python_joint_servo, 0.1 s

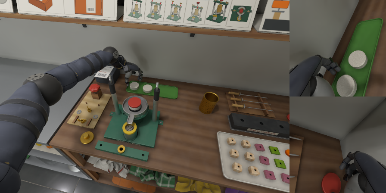R joints 77 64 -97 49 -100 38 -150, 596 -667 34, 0 0 -100, 81 -58 0, 36, tips 15 12 112, 15 82 112, 6 43 74, -10 40 66, -22 39 60. L joints 78 22 -86 45 100 -48 -30, 728 141 51, -1 1 -100, -70 71 1, 65, tips 15 -7 125, 24 -87 126, 6 -87 125, -10 -40 66, -22 -39 59. Torso joints 640. Base. Camera 129 9 571, 68 8 -73, 11 -99 0
right.servo_j([1.344, 1.124, -1.697, 0.847, -1.738, 0.668, -2.626])
right.gripper.move(0.036)
right.move_thumb(0.015, 0.012, 0.112)
right.move_index(0.015, 0.082, 0.112)
right.move_middle(0.006, 0.043, 0.074)
right.move_ring(-0.010, 0.040, 0.066)
right.move_little(-0.022, 0.039, 0.060)
left.servo_j([1.362, 0.376, -1.509, 0.778, 1.751, -0.846, -0.528])
left.gripper.move(0.065)
left.move_thumb(0.015, -0.007, 0.125)
left.move_index(0.024, -0.087, 0.126)
left.move_middle(0.006, -0.087, 0.125)
left.move_ring(-0.010, -0.040, 0.066)
left.move_little(-0.022, -0.039, 0.059)
torso.move(0.640)
base.move(0.000, 0.000, 0.000)

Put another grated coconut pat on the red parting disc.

right.servo_j([1.344, 1.124, -1.697, 0.849, -1.739, 0.668, -2.625])
right.move_thumb(0.015, 0.011, 0.112)
right.move_index(0.015, 0.082, 0.113)
right.move_ring(-0.010, 0.041, 0.065)
right.move_little(-0.021, 0.039, 0.059)
left.servo_j([1.343, 0.378, -1.501, 0.776, 1.751, -0.825, -0.542])
left.move_thumb(0.015, -0.006, 0.125)
left.move_middle(0.007, -0.087, 0.125)
left.move_little(-0.021, -0.039, 0.060)
